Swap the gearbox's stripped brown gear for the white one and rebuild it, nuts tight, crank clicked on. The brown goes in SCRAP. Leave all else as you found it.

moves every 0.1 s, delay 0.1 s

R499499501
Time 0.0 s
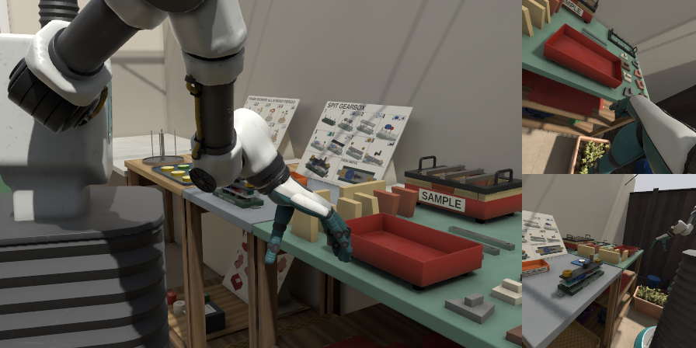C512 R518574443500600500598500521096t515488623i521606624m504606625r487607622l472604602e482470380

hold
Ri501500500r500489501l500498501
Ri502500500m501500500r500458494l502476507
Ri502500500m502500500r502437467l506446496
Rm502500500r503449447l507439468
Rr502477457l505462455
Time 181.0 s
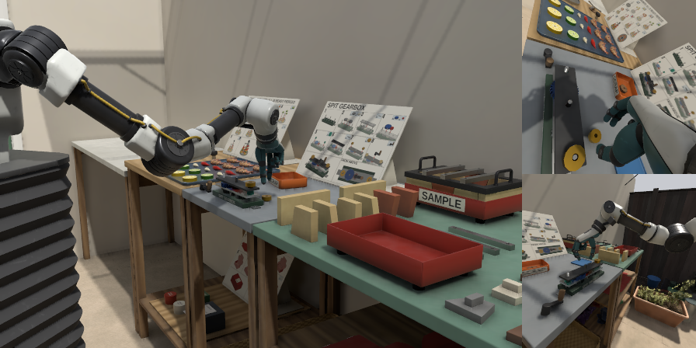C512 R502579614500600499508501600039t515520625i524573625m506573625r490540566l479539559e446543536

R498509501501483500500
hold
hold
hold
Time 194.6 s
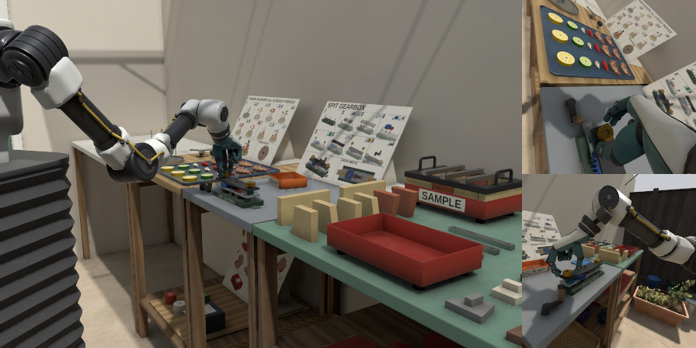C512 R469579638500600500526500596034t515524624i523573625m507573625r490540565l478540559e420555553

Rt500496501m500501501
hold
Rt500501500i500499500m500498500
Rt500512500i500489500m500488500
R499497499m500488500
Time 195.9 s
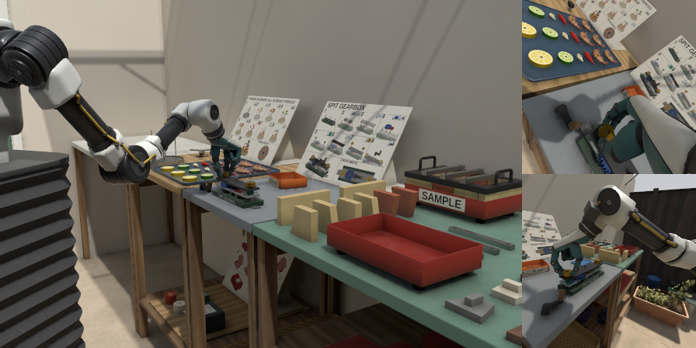C512 R469579638499600500560500580021t516530624i523565624m506565624r490540562l479539556e413556556

R499498500500563500500r500500497l500500498
R499498500499562499500
R499498500499555499500r500501498l500501498
R499498500499544499500
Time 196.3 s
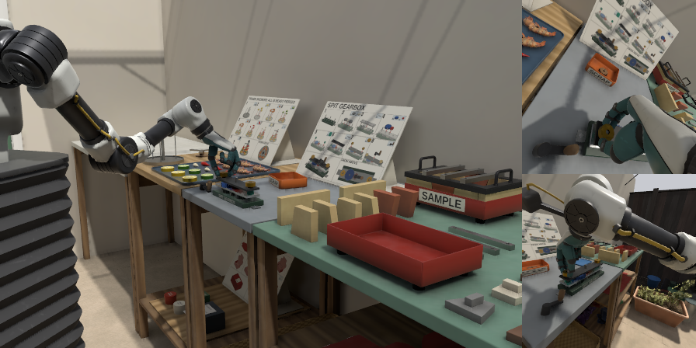C512 R469579638499600501597501522021t515530624i523565624m507566625r491540559l479540553e405550567

R499497499500527499500
Rr499501499l500501499
R499498498500503500500
hold
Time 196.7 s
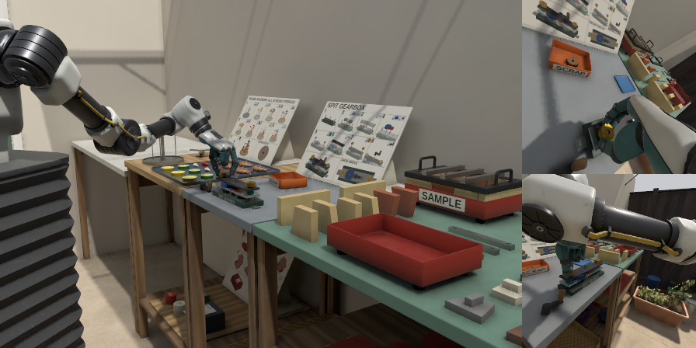C512 R469579638500600500596500472021t515530624i523564624m507566625r491541558l479541552e406541575

Rr500501499
R499497499t502519494i499492498m499491497
R499497499500497500500t500504499i500498499m500498499r500500501
R499497499500492500500t500498500i500501500m500501500r500499501
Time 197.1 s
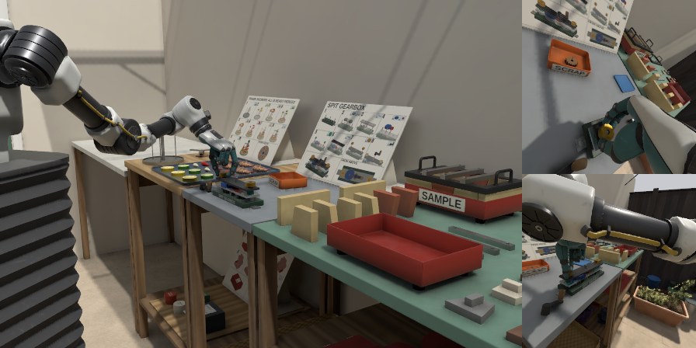C512 R469579638500600500596500471021t515529624i524565625m506566625r490542556l478541551e406541575

R499498499500482500500t500497500i500503500m500504500
R499498499500472500500t499493500i500507500m500507500r500500501l500500501
R499499499500458500500t499492500i500509501r500500503l500500503
R499499499500448500500i500505501r500499503l500499503
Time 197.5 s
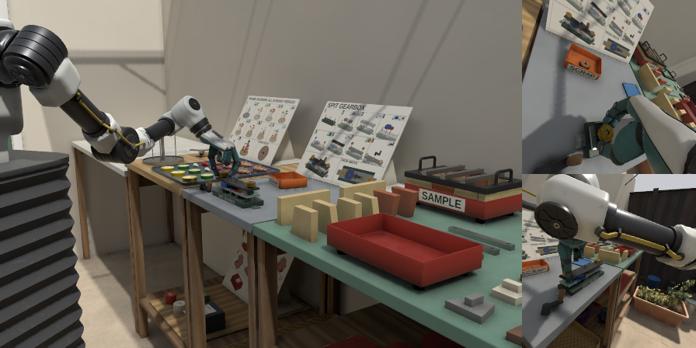C512 R469579638500600500600500497032t515523624i524570624m507571625r490541558l478541552e405545571

R499499499500442499500t500498500l501498505
R499498500501440499500r500500505l500499503
R499498500501440499500r500500505l500500503
R498497500501444500500r500501503l500500502
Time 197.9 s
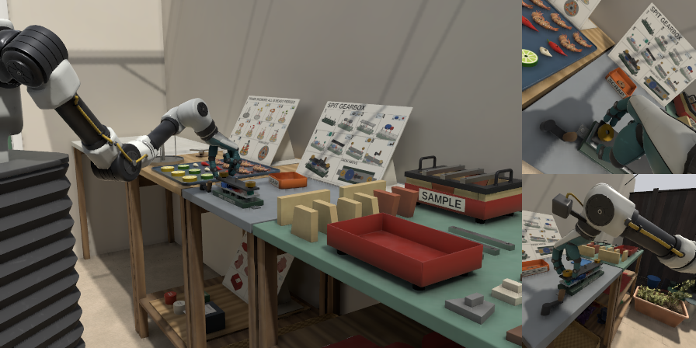C512 R470579638500600500575500566039t515520624i524573625m507573625r490540563l478540557e408555560

R498498499500453500500r500500502
R498497500500466500500t500508500i500491500m500492500l501499502
R499497500500481501500t500512500i500488500m500489500
Rt500511500i500492500m500490500
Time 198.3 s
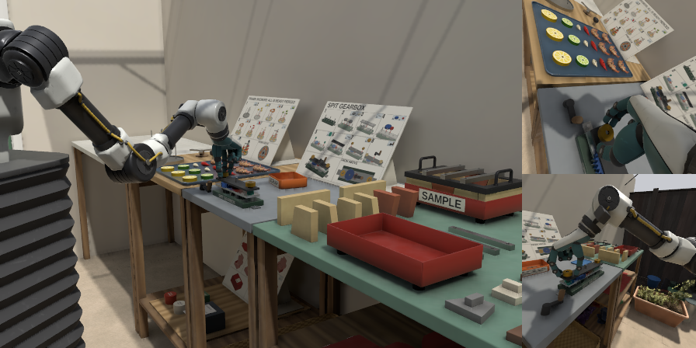C512 R469579638501600500529500596031t515524624i524569626m507569625r490540566l479539559e419555553

Rt501505499i500498499m500499499
R498499499501504500500t502514495i499495497m499496497r500500498l500500498
R498499499501514500500t503524491i498489496m499491495r500500497
R498498500500527500500t503526490i498488496m499488495l501500497
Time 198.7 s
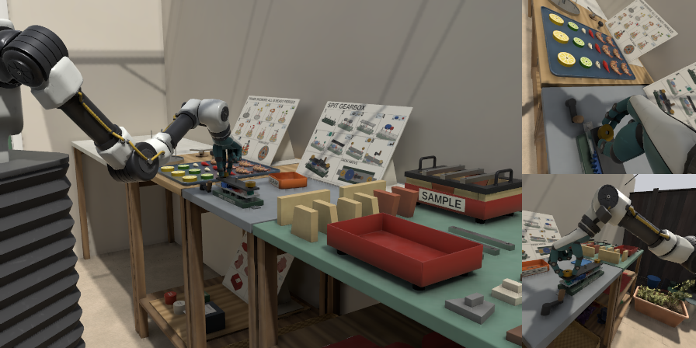C512 R469579638500600500528500596022t515528624i524565625m506566624r490540565l479539559e421554553

R499498500500543500500t502526491i498487496m500487495r500500497l501501497
R499498500500554500500t503527490i498486496m500486495r500500497
R499498500500561500500r500500497l500500498
R499498500499562500500r500500497l500500498
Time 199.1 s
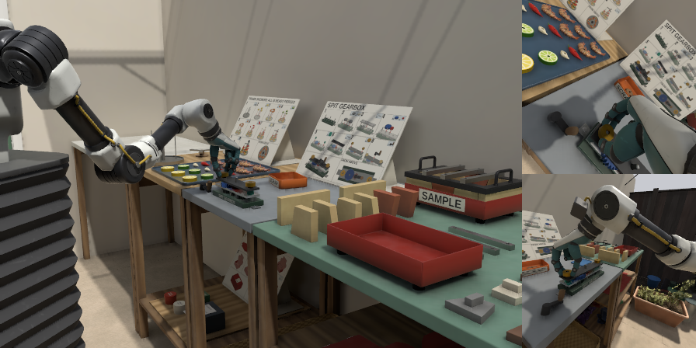C512 R469579638499600501575500566021t515529624i524564625m507565625r490540561l479540555e411556557

R499498500499562500500t503528489l500500498
R499498499499559499500r500501497l500501498
R499498499499550499500
R499498499499536499500
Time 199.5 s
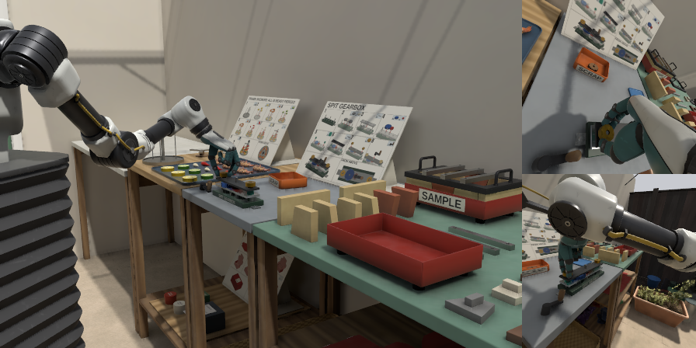C512 R469579638499600501600501504021t514529624i524563625m507565625r491540558l479540553e405548569

R499498499499519500500t504528489r499501499l500501499
R498498498500507500500
hold
Rr500501499l500501499
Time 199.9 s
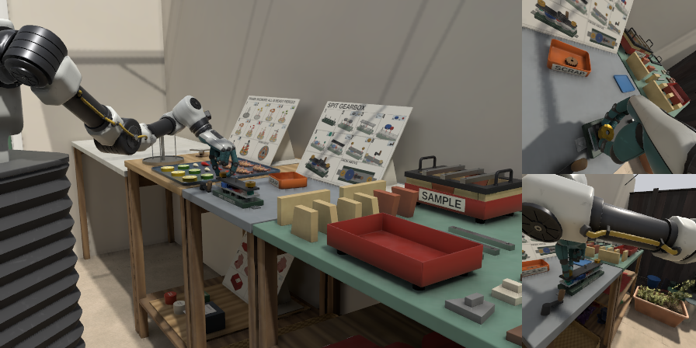C512 R469579638500600500596500471021t515529624i524563625m507565625r490541557l478541552e406540575

R499498499t503525491i498488496m499488495
R499497499500499500500t501512497i499495499m499494498
R499497499500497500500t500499500i500501500m500501500r500499501l500499501
R499497499500495500500t500498500i500503500m500503500
R499497499500493500500t500496500i500504500m501505500
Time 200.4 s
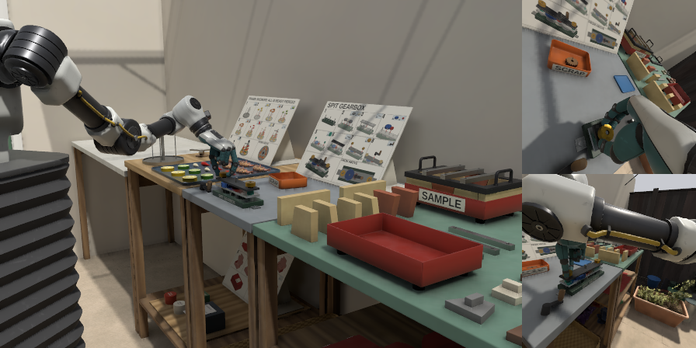C512 R469579638500600500596500472022t515528624i524564625m506565625r490542556l478542551e406541575

R504497498500494500500t500490500i500511500m500511500r500499502l500500501
R511499497t500489500m500508500r500501504l500500501
R514499501t500493500r500500505l501497504
R513499507t500499500i499502500l501499503
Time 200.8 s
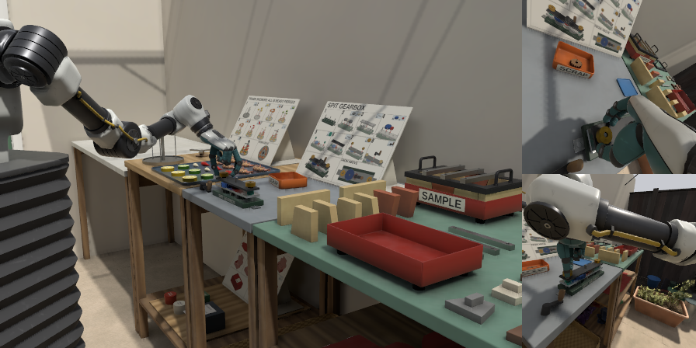C512 R471578637500600500598500479042t515519624i524574625m507575625r490541559l478541553e407542573

R513498508
R515497504t501506500r500500502l500500502
R516497497t501509500r500500502
R516498490t501512499r500500502l500500502
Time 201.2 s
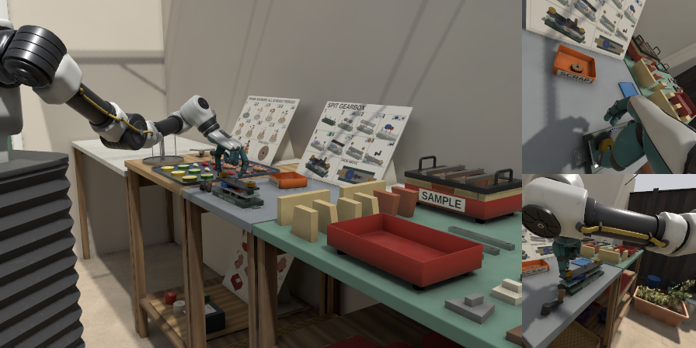C512 R476579640499600500598501479052t514509625i523576625m507576625r490541563l478540556e410537576

R513498485500495499500t500515499r500500502l501500502
R510498482500488499500t497519499
R508498484499473499500t492523498
R509498488499456499500t488525498l500500501
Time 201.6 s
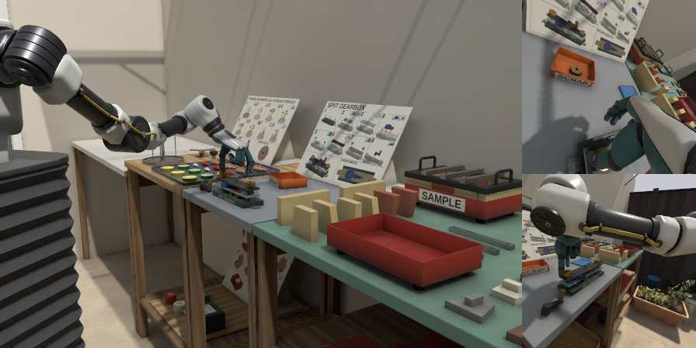C512 R479579638499600501599501485057t526504624i523576625m507576625r490541565l479539558e412540573

R503498491499442499500t483528498
R494498492499436498500t475528498
R485499491499434498500t468523498
R480500491499435498500t465511499i500498500m500498500
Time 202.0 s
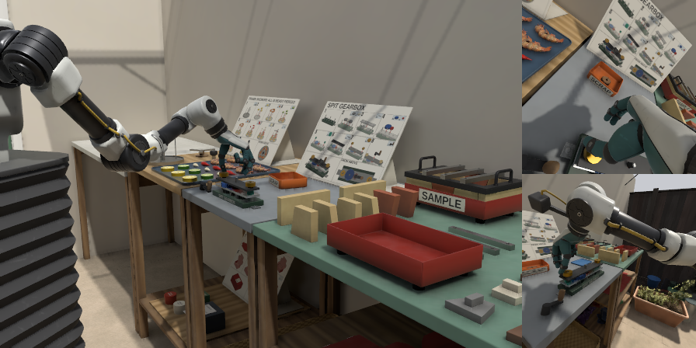C512 R479578639498600502593501537043t541519622i523576625m507576625r490541566l479539559e414551562

R482499491499444498500t470492503i500497500m500497500
R486498492499456498500t470478506
R493497492500473499500t472466508
R497496490500487499500t472459508
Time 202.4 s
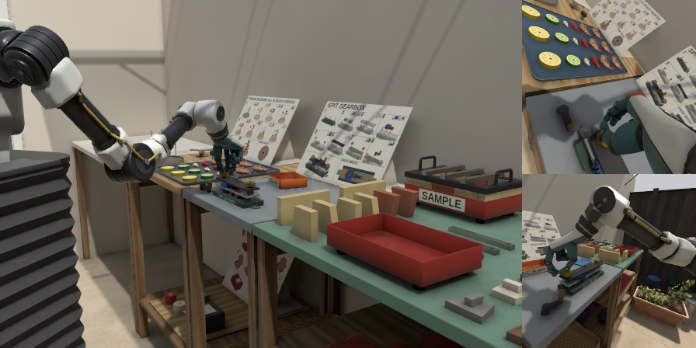C512 R470579640500600501537500593006t527553614i523574625m507574625r490541566l479539559e419555554

Rt472453507
Rt472446505
R505496487498500499500t473442504
Rt474441503
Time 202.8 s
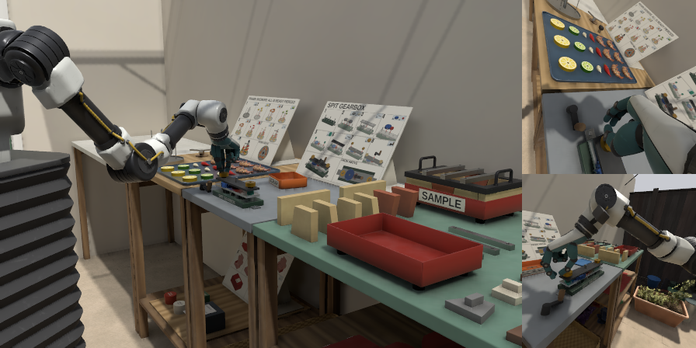C512 R468579641499600502526498597007t519552615i523573625m507573625r490541566l479539559e420555553

Rt476442502
Rt479443501
Rt483473495
Rt512514502
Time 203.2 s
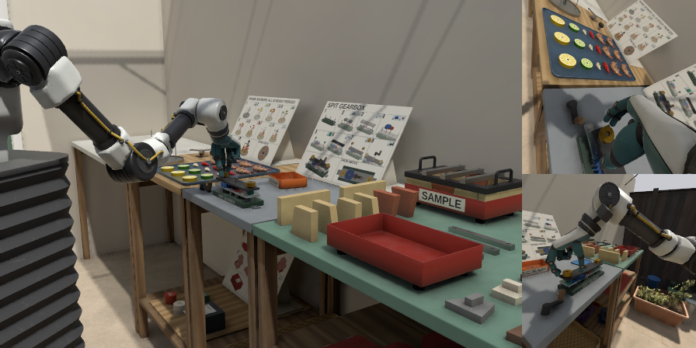C512 R469578637500600500526500596061t498498622i523573625m507573625r490541566l479539559e421555552

Rt517523505i500499500
Rt516508502m500490500
Rt508508500i500501500m500489500
Rt503508499m500490500
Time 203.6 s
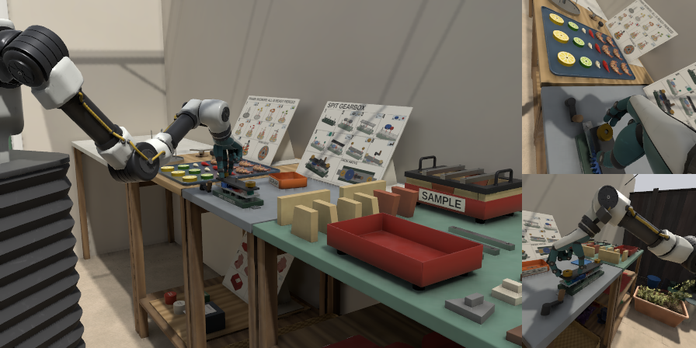C512 R470579638500600500526500597047t512511625i524573625m507571625r490541566l479539559e421554553

Rt501512500m499500500
R499499498500505500500t500512500
R499499499500515500500t500512500
R498499500500530500500t500511500
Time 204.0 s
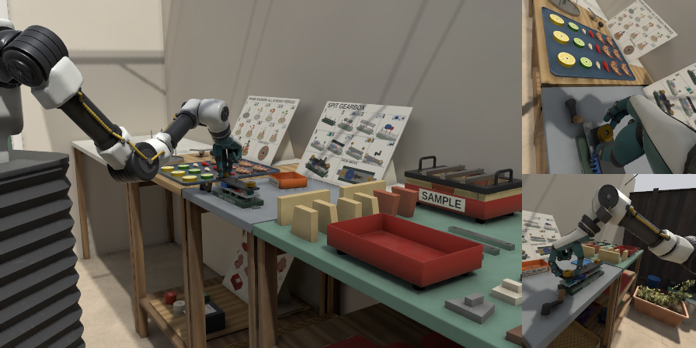C512 R470579638500600500527500596035t515521624i523574625m506566625r490541566l479539559e420554553

R498498501500546500500t501504499i500495500m500495499
R498498500500556500500t502513496i499489498m500490497r500500498l500500498
R497498501500560500500t504523491i499485496m500486494r500500497
R498498501500562500500t504527490i499487497m500485494l501500497
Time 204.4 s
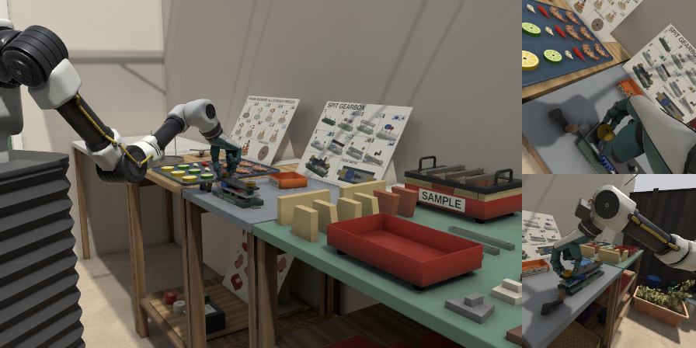C512 R470579637499600500571501571024t514528624i523569625m506564625r490541565l479539559e411556557

R498497502500562499500t504527490i499489497m499484494r500500497
R498497502500558499500r500500497l501501498
R498497502499547499500t505527489l501501498
R499497501500532499500r500500497l500500498
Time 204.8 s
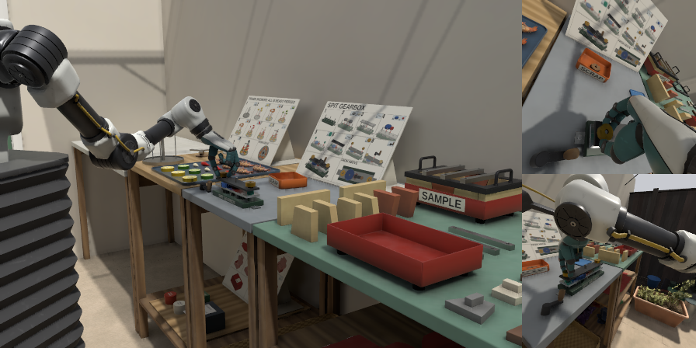C512 R469579637499600500600501508020t513529624i523565624m506563625r490541562l479539556e405547569

R499497501500517499500l500500498
hold
Rm500484493r500501498l500501498
hold
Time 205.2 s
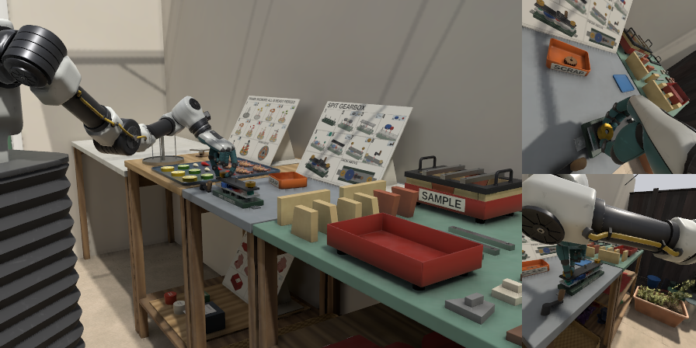C512 R469579637501600500596499471020t513530623i523565624m505563625r490541559l479540553e406541575

Rt504522493i499492498m500487495
R500496501500498501500t502509498i500497499m500495498r500499500l500500501
R500496501500496501500t500499500i500501500m500501500r500499501l500499501
R499496501501494500500t500497500i500503500m500503500
R500496500501493500500t500496499i500505500m500505500
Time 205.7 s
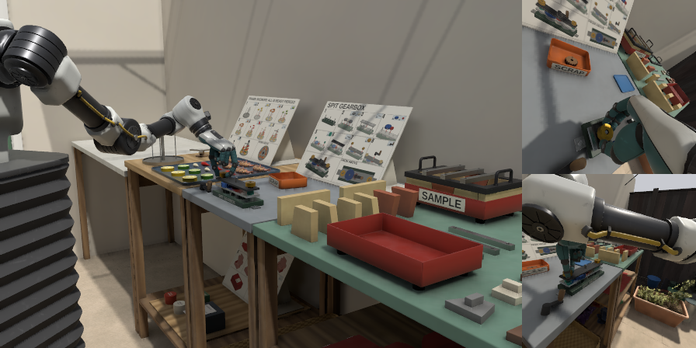C512 R469579638500600499596500472022t513528624i523566624m505563626r491541558l478541553e406541575

R505497499500494500500t501490500i500511501m500513500r500500502l500500502
R512499497t502490501i500507501m501512500
R515499501t502494501m501507500r499501504l501499505
R514498506r500500504
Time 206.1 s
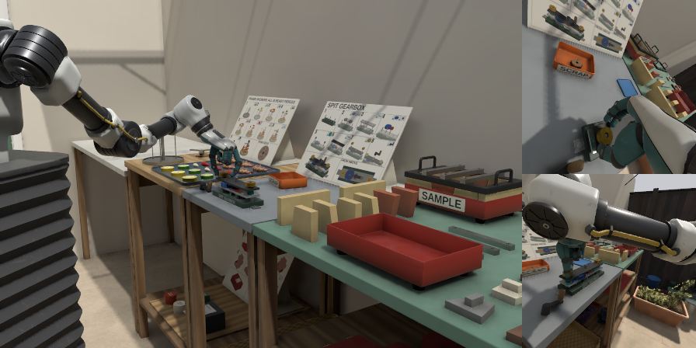C512 R471578638500600500598500479038t513521624i523574625m505573626r491540559l478540554e407542574

R514498507r500500504l501499504
R516499504t505508500r500500502l500500502
R517498497t506512500i500501500r500500502
R516498490501500499500t507517500
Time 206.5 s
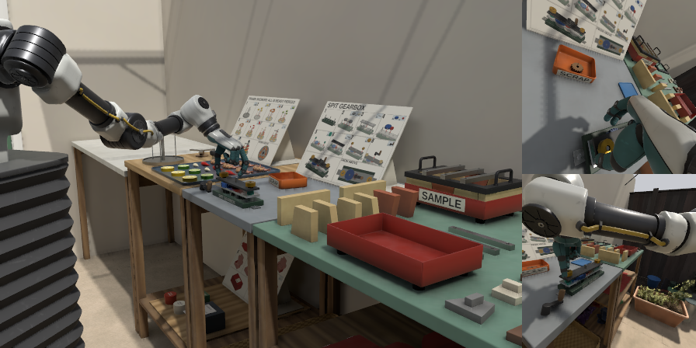C512 R476579640499600499598501480056t511505624i523575625m506577626r490541564l479539559e411537576

R512498485500495499500t502518499
R508498482500486499500t497519499
R504499486500469500500t492511499
R501498494500452500500t494504499
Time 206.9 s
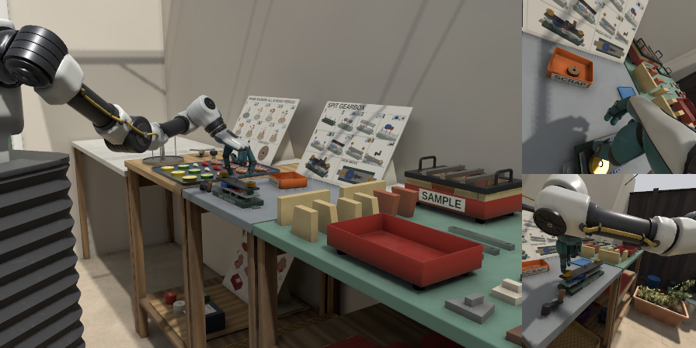C512 R482579636500600500599500486038t520523624i523576625m506577626r490540566l479539559e413541572

R493497502500441500500t497495500
R484498505500437499500t499492501
R475498506501437499500t500492501
R471498505501438500500t500498501i500497500m500497500
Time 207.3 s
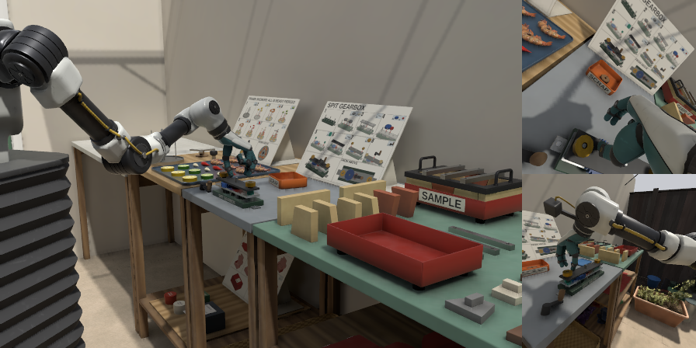C512 R480578636500600499586501552039t515522624i523576625m506577626r490540566l479539559e415552560

R473498505501449500500t500506499i500498500m500497499
R479498504500462500500t500501500i500498500m500498500
R487499503500479500500
R494498502500490501500
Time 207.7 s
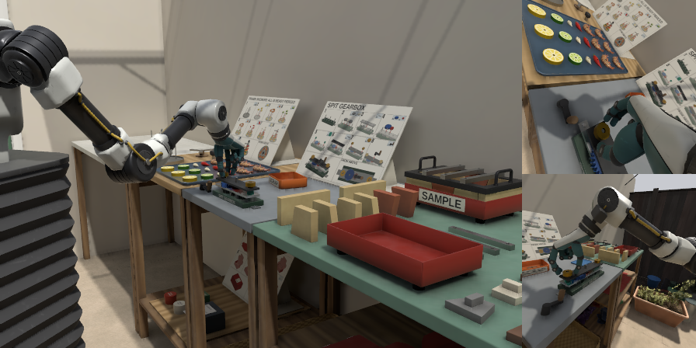C512 R471579637501600500534500594037t515523624i523574625m506574625r490540566l479539559e420555553

R497498500
hold
hold
R499498499t500510500i500490500m500489500
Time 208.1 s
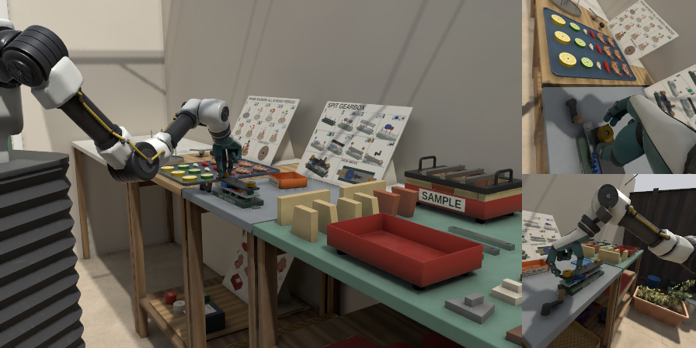C512 R469579638500600500525500597039t515520624i523574625m506574626r490540566l479539559e421554553

Rt500511500i500488500m500488500
Rt500505500i500494500m500495500
R499499500500502500500t501509498i500497499m500496498l500500499
R499499499500512500500t502521493i499492497m500491495r500500497l500500498
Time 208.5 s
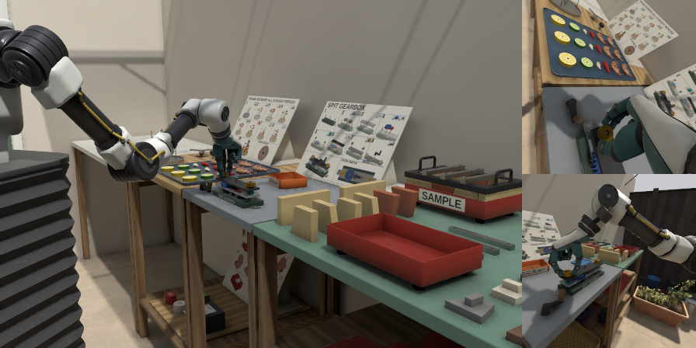C512 R469578638500600500525500597024t515527625i524565626m506566626r490540566l479539559e421554553

R499499499500524500500t503531488i498487495m500486493l501500497
R498499500500540500500r500500497
R499498500500552500500i498486496m499484494r500500497l501501497
R499498500500560499500t507529489
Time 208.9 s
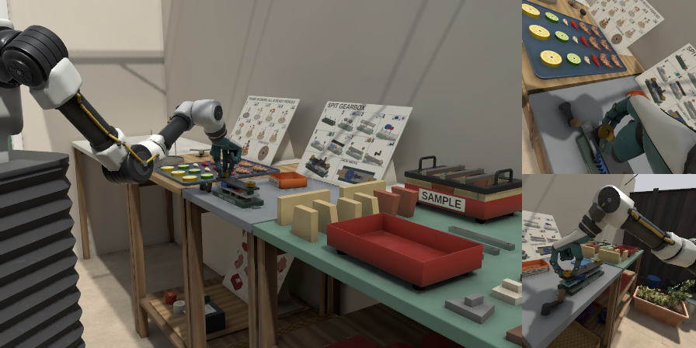C512 R469579638499600500550501586021t512530624i524564625m507566625r490540563l479539557e415556555

R500498500499562499500r500500497l500500498
R500498499499563499500t511529489r500500497l500500498
R500498499499561500500
R499498500500552499500t515529488r499501498l500501498
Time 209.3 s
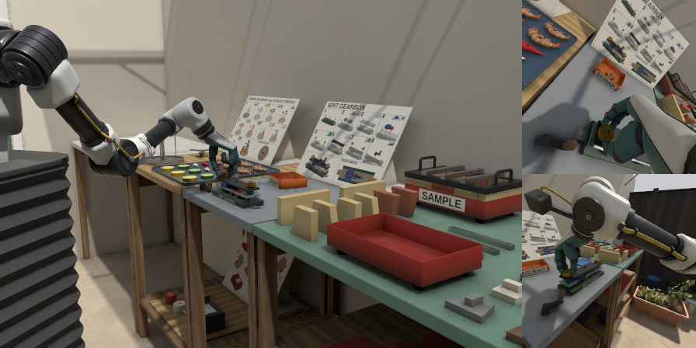C512 R469579638499600500593501536019t508530623i525563625m506564625r491540560l479540554e406551565

R498497500500539499500
R498497499500523499500t519528489r500501498
Rt521526490m500488495r500501499l500501499
Rt522525491i496488495m500489495
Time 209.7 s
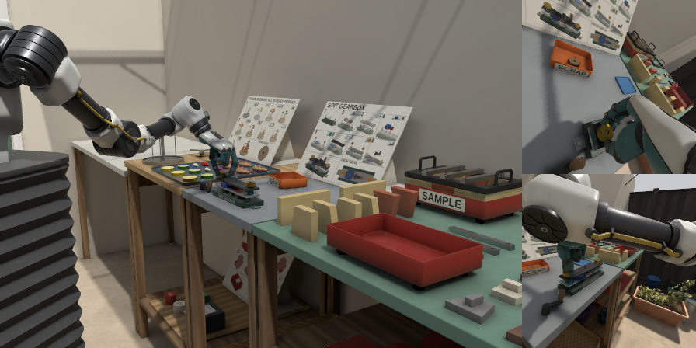C512 R469579638501600500596499473016t505533622i526563625m506563625r490541557l479541552e406541574

Rt522523491m500490495r500501499l500501499
Rt521522492i495488496m500491496r500501499
Rt511511497i497494498m500495498
Rt499500500i500499500m500500501r500499501
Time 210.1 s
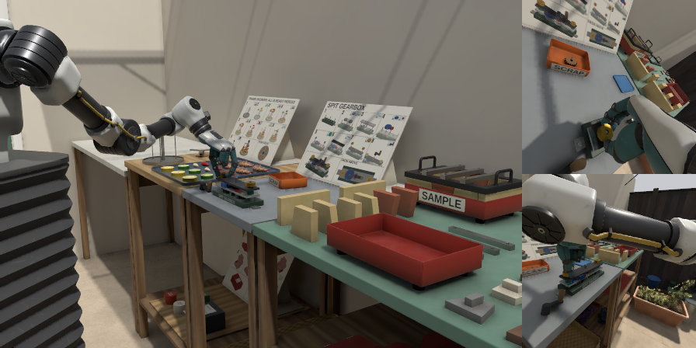C512 R469579637501600500596499471016t506532623i525564625m506563624r490542556l478542551e406541575

R499496501t500498500i501501500m500502500r500499501l500500501
R499495501t500496500i501503500m500504500
R498491501501498501500t504489501i500510500m500510500r500499502l500499502
R498485500503494500500t509489501i499510500m500511500r500498503l500499503
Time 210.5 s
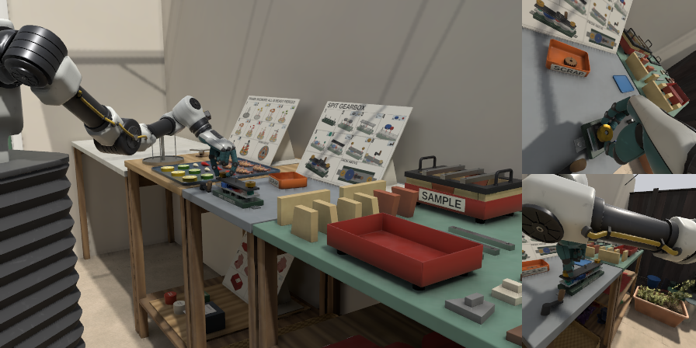C512 R470578638501600500596499471022t504529623i526566625m506565625r490541557l478542551e406540575

R494481501505488499500t509494501i498503500m500505500r500499506l501498505
R487481505507481499500t506500501m500499500
R477487511510474499500l500500503
R469497517512467500500r500500502l500500502
